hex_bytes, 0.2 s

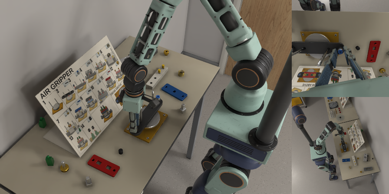R -29 961 780, 0 100 1, -24 0 -97, 26. Base. Camera 1054, 1 72 69, 100 -1 0

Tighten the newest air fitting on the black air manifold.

7FF8018058058172F2D07800800800
